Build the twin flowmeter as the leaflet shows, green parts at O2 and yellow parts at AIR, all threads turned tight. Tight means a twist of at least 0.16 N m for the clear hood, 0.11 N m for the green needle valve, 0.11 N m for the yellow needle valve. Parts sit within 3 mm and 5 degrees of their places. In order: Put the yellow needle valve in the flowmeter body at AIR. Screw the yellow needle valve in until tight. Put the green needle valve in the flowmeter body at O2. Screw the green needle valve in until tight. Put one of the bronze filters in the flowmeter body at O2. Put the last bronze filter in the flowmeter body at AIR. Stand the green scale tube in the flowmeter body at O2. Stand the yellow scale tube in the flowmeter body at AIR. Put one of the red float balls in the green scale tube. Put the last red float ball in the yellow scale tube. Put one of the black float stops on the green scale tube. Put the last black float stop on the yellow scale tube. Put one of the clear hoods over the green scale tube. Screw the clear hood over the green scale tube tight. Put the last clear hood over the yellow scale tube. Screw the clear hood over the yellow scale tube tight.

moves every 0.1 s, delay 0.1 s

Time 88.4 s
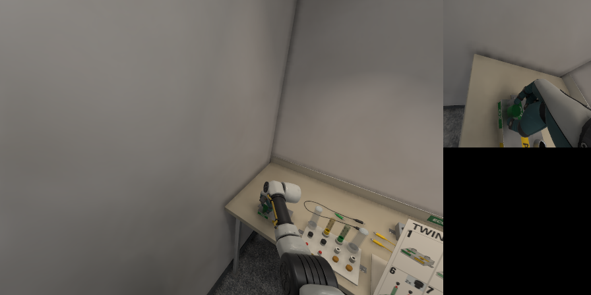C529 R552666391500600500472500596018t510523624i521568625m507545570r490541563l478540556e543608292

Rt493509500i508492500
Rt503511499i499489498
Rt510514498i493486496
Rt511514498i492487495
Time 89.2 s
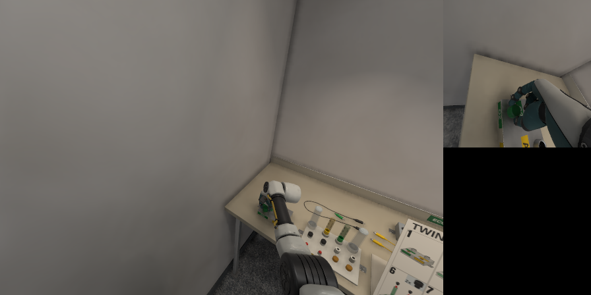C529 R552666391500600500472500596006t503531625i527558625m507545570r490541563l478540556e543608292

Rt514512496i493490495
Rt514514496i494489495
Rt513515495i494488495
Rt511516495
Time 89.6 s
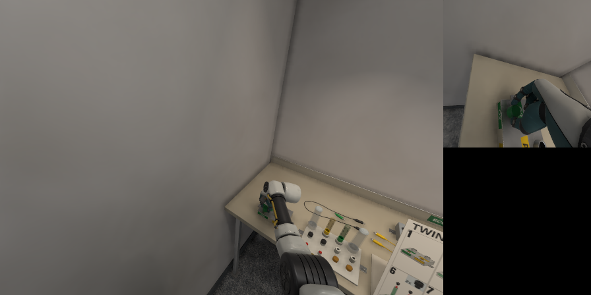C529 R552666391500600500472500596012t511527625i520563625m507545570r490541563l478540556e543608292

hold
Rt503498500i498503500
Rt502496500i499505500
Rt499496500i500505500
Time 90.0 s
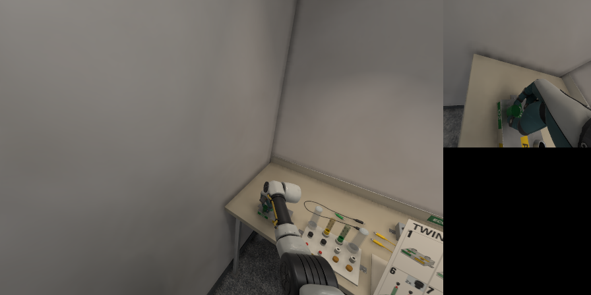C529 R552666391500600500472500596014t517526624i515565625m507545570r490541563l478540556e542608292

Rt493498500i507502500
Rt486502500i513497500
Rt483507500i515493500
Rt488509500i510492500
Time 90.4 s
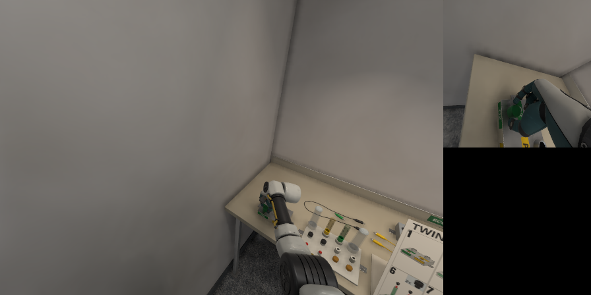C529 R552666391500600500472500596017t507524625i525567625m507545570r490541563l478540556e543608292

Rt498511499i502490499
Rt508513499i495487497
Rt512514498i492486496
Rt513509499i494490496
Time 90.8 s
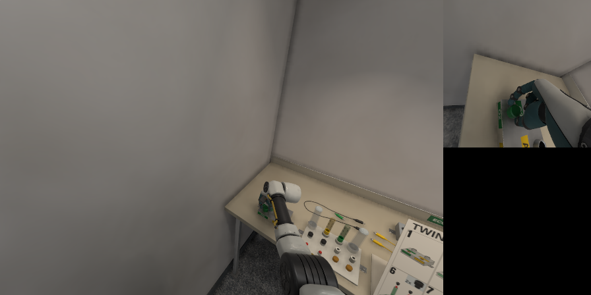C529 R552666391500600500472500596003t501533624i530557625m507545570r490541563l478540556e543608292

Ri494491496
Rt513509498i493491496
Rt513510497i492491495
Rt514512496
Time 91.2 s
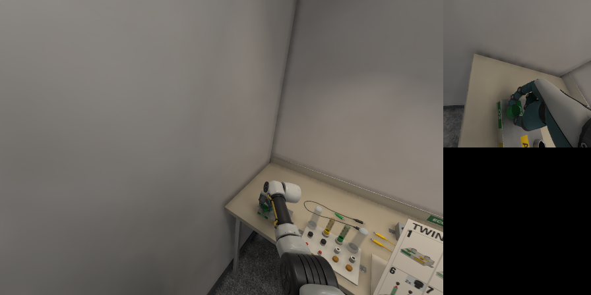C529 R552666391500600500472500596007t504530625i527559625m507545570r490541563l478540556e543608292

Rt514513496i494489495
Rt513515496i494488496
Rt512516495
hold
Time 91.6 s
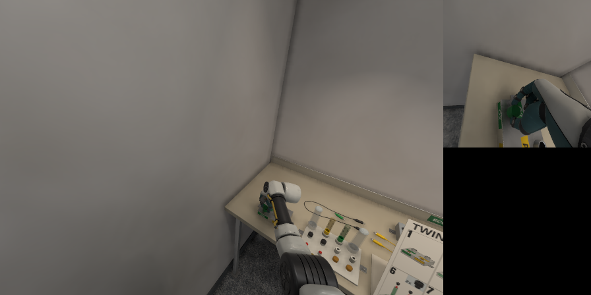C529 R552666391500600500472500596012t512527625i519563625m507545570r490541563l478540556e543608292

Rt504500499i498501499
Rt502496500i498504500
Ri498505500
Rt496497500i504503500
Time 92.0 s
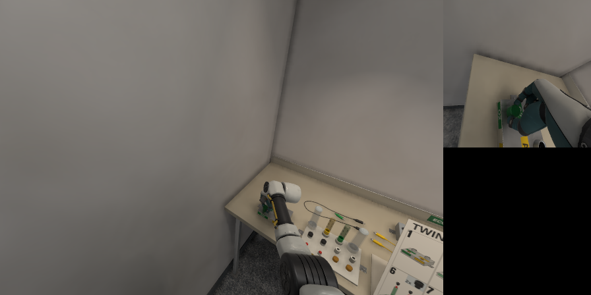C529 R552666391500600500472500596016t517524624i515566625m507545570r490541563l478540556e542608292

Rt488501500i511499500
Rt483505500i515495500
Rt485508500i513492500
Rt494509499i505491499
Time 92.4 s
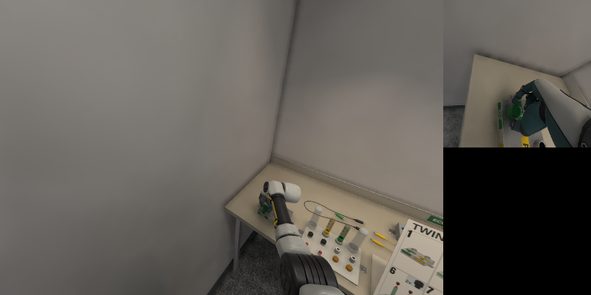C529 R552666391500600500472500596015t503525625i528565626m507545570r490541563l478540556e543608292

Rt504512499i497488498
Rt511514498i492486496
Rt513510499
Rt513509499i494491496
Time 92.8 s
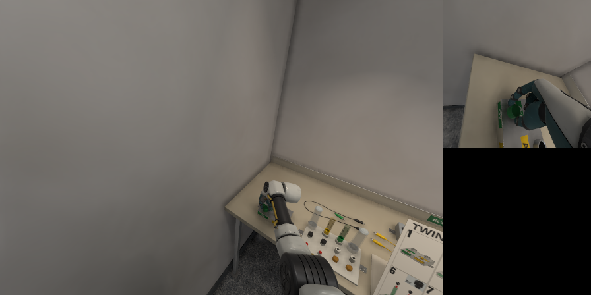C529 R552666391500600500472500596003t501533624i529557625m507545570r490541563l478540556e543608292

Rt513509499i494491496
Rt513510498i493490496
Rt513511497i493490495
Rt514513496i494489495
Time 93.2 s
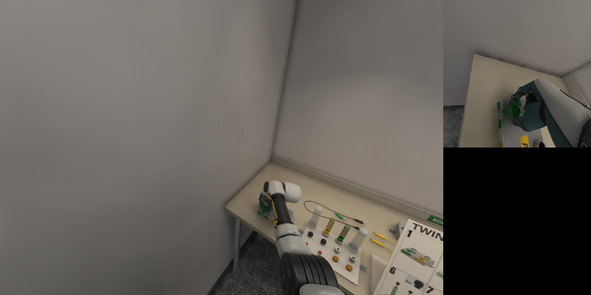C529 R552666391500600500472500596008t505529625i526560626m507545570r490541563l478540556e543608292

Rt513514496i494488495
Rt512515495i495487495
Rt510516495
Rt505500499i497501500
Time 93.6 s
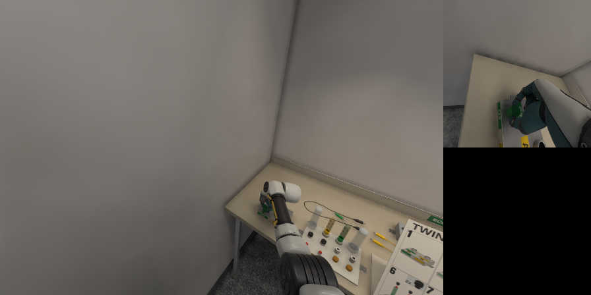C529 R552666391500600500472500596012t514527625i517563625m507545570r490541563l478540556e543608292

Rt503498500i498503500
Rt502496500i499505500
Rt498497500i501503500
Rt491499500i508501500
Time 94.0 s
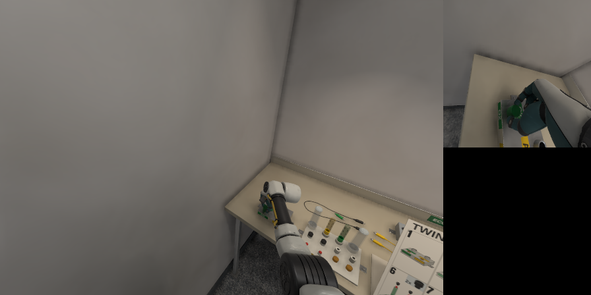C529 R552666391500600500472500596017t517524625i515568625m507545570r490541563l478540556e543608292

Rt485504500i514496500
Rt483507500i515493500
Rt490509499i509492499
Rt500511499i500490498
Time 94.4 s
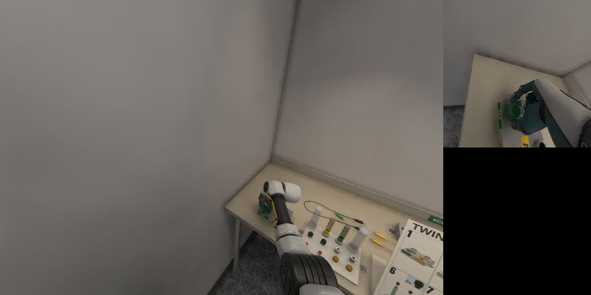C529 R552666391500600500472500596012t500527625i531563626m507545570r490541563l478540556e543608292

Rt509513499i493487497
Rt512514498i492486496
Rt513509499i494490497
Ri494491496
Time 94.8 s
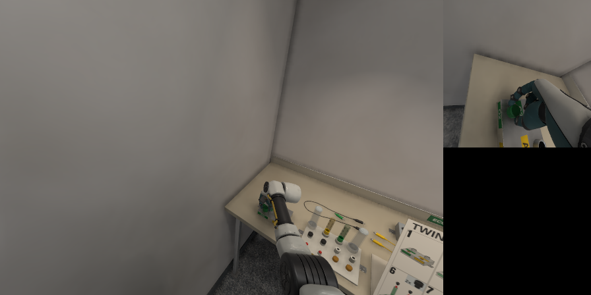C529 R552666391500600500472500596003t501533624i529557625m507545570r490541563l478540556e543608292

Rt513510498
Rt513511497i493491495
Rt514512496i493490495
Rt514513496i493489495
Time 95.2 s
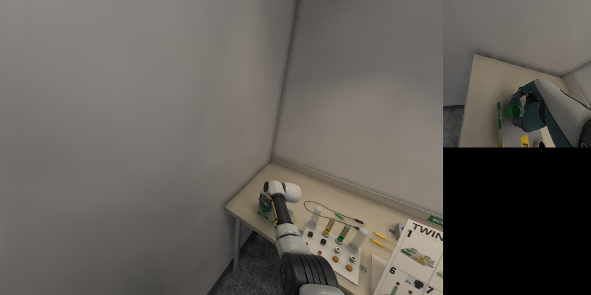C529 R552666391500600500472500596009t505529625i525560625m507545570r490541563l478540556e543608292

Rt513515495i494488495
Rt511516495
Rt509517495
Rt503499500i498502500
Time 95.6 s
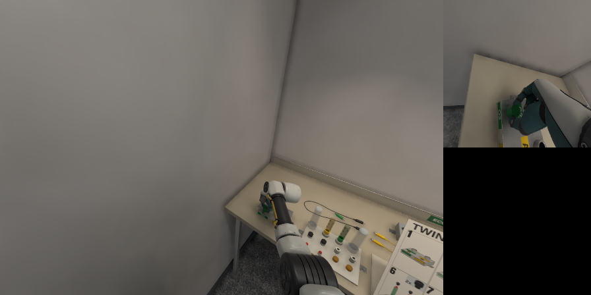C529 R552666391500600500472500596012t515527624i516564625m507545570r490541563l478540556e543608292

Rt502496500i499505500
Rt500496500
Rt494497500i505502500
Rt487501500i512498500
